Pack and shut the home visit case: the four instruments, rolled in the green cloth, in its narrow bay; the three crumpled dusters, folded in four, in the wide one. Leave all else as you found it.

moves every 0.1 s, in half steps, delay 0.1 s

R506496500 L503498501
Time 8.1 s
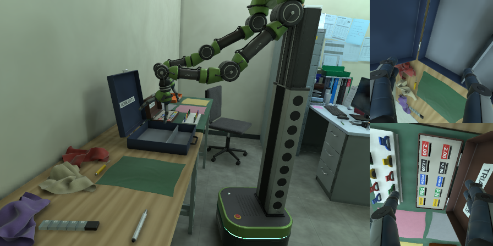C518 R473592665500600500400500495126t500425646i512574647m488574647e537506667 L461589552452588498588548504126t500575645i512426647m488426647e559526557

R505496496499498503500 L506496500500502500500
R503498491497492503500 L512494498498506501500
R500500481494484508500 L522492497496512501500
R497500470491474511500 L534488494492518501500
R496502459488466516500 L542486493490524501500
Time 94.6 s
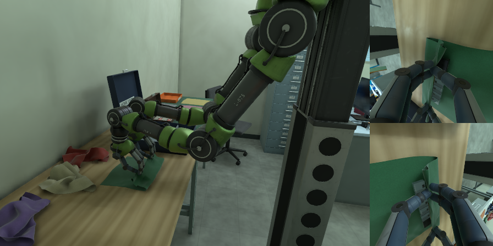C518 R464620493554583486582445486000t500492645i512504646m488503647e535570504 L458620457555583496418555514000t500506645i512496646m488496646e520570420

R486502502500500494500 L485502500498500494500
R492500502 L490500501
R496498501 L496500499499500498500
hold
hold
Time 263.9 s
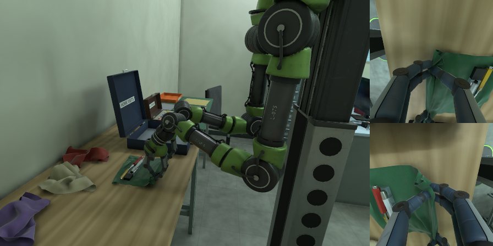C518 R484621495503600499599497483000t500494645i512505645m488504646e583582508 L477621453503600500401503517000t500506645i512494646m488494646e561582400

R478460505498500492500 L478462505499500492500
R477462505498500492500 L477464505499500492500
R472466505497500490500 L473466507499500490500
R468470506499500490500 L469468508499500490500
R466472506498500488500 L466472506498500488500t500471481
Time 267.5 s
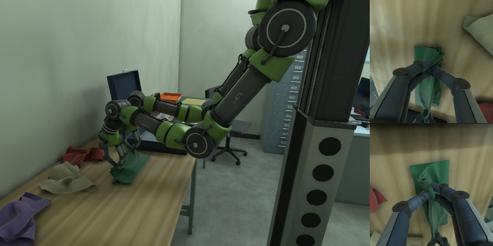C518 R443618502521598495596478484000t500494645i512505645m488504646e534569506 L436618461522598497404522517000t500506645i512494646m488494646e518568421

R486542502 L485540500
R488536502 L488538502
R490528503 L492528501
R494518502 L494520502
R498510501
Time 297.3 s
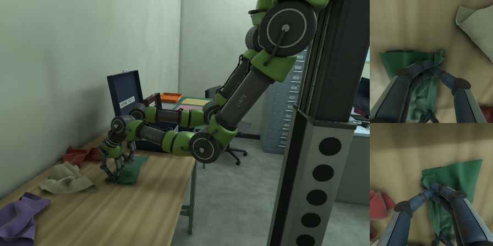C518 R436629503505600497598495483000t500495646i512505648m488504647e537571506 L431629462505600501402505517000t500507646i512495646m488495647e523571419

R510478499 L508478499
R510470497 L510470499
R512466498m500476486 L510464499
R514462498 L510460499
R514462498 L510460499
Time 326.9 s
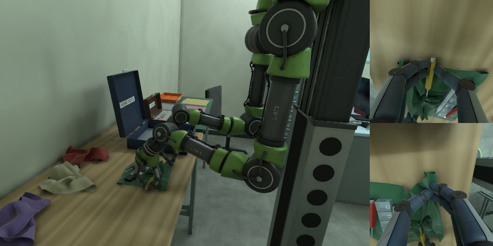C518 R488627495514599496598486484000t500495646i512504648m488504647e582582508 L470629447501600505401500512008t500513645i512487647m488487647e562582400

hold
hold
hold
hold
hold
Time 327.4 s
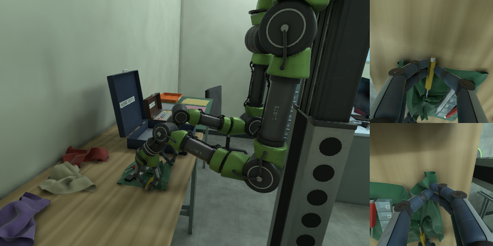C518 R488627495514599496598486484000t500495646i512504648m488504647e582582508 L470629447501600505401500512008t500513645i512487647m488487647e562582400

hold
hold
hold
hold
hold
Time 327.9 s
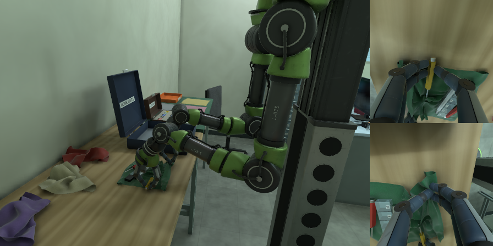C518 R488627495514599496598486484000t500496646i512504648m488504647e582582508 L470629447501600505401500512008t500513645i512487647m488487647e562582400

hold
hold
hold
hold
hold
hold
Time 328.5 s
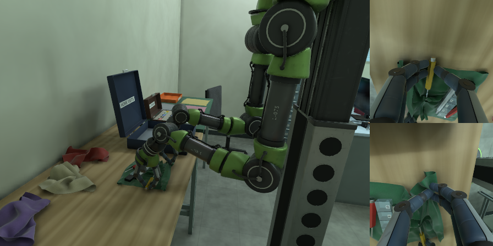C518 R488627495514599496598486484000t500496646i512504648m488504647e582582508 L470629447501600505401500512008t500513645i512487647m488487647e562582400

hold
hold
hold
hold
hold
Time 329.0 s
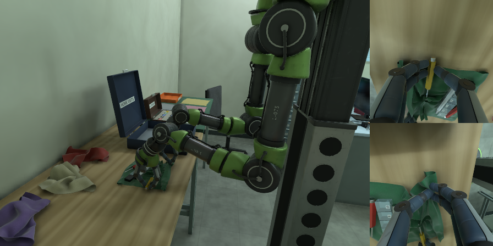C518 R488627495514599496598486484000t500495646i512504648m488504647e582582508 L470629447501600505401500512008t500513645i512487647m488487647e562582400

hold
hold
hold
hold
hold
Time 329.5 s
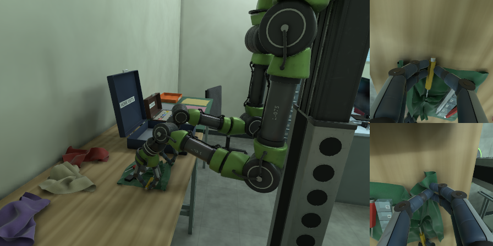C518 R488627495514599496598486484000t500496646i512504648m488504647e582582508 L470629447501600505401500512008t500513645i512487647m488487647e562582400

hold
hold
hold
hold
hold
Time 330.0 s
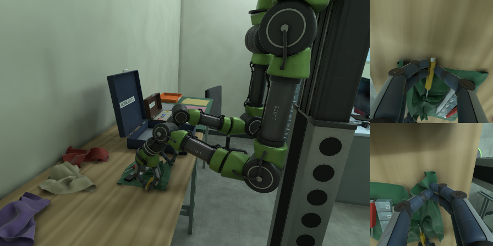C518 R488627495514599496598486484000t500496646i512504648m488504647e582582508 L470629447501600505401500512008t500513645i512487647m488487647e562582400

hold
hold
hold
hold
hold
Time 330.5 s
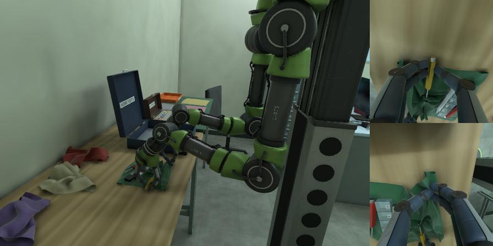C518 R488627495514599496598486484000t500496646i512504648m488504647e582582508 L470629447501600505401500512008t500513645i512487647m488487647e562582400

hold
hold
hold
hold
hold
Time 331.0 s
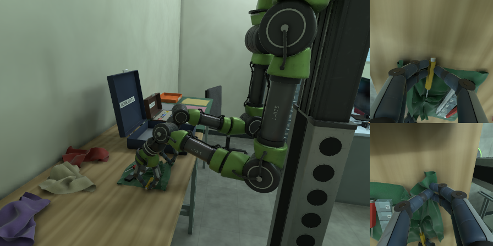C518 R488627495514599496598486484000t500496646i512504648m488504647e582582508 L470629447501600505401500512008t500513645i512487647m488487647e562582400

hold
hold
hold
hold
hold
L501498497
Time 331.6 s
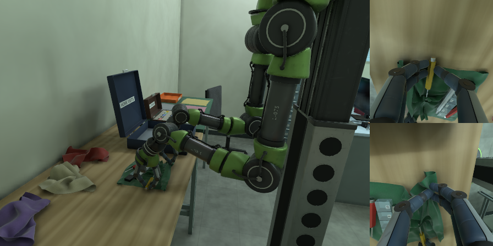C518 R488627495514599496598486484000t500496646i512504648m488504647e582582508 L470629447501600505401500512008t500513645i512487647m488487647e562582400

L501498496
L500498494m500513495
L499498492
L499498490
L498498488
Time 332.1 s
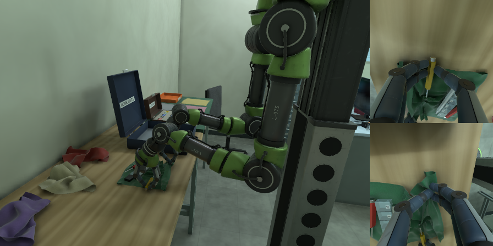C518 R488627495514599496598486484000t500496646i512504648m488504647e582582508 L469628446501600505401500512008t500513645i512487647m488487647e562582399

L498498488
L498498488
L499498490
L499498490
L499498492
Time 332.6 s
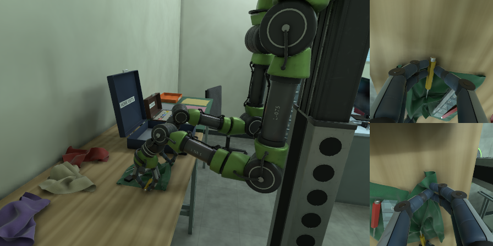C518 R488627495514599496598486484000t500496646i512504648m488504647e582582508 L469628444501600505401500512008t500513645i512487647m488487647e562582399

L500498494
L501498496
hold
hold
hold
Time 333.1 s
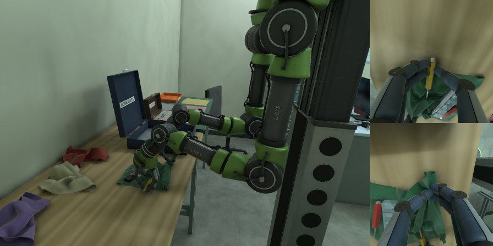C518 R488627495514599496598486484000t500496646i512504648m488504647e582582508 L469628443501600505401500512008t500513645i512487647m488487647e562582399

L502498499
hold
hold
hold
hold
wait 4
